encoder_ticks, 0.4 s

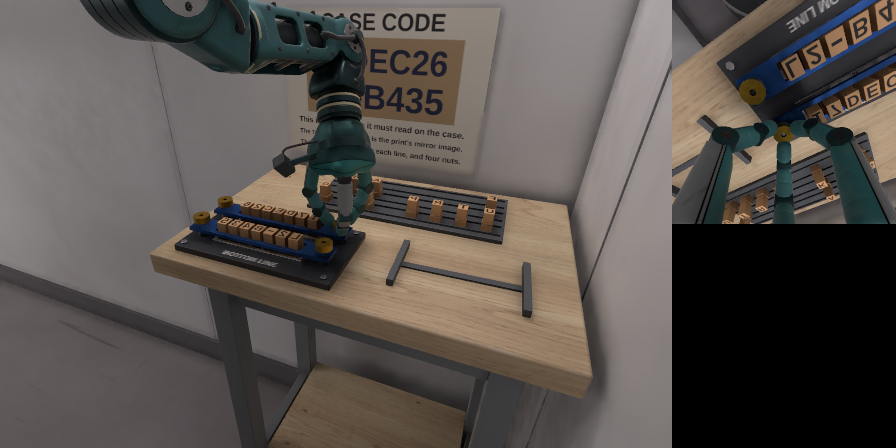R joints -31 39 42 -24 -106 -45, 492 207 53, 3 9 -100, 28 96 9, 19, tips 0 -18 152, 15 9 152, -16 9 152. Torso joints 823. Base. Camera 275 -286 354, 34 80 -50, 92 -40 -1
1697,2494,2523,1774,838,1541,19,0,-18,152,15,9,152,-16,9,152,823,0,0,2048

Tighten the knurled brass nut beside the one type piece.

1754,2561,2389,2096,801,2130,5,0,-10,149,5,3,147,-5,2,147,822,0,0,2048
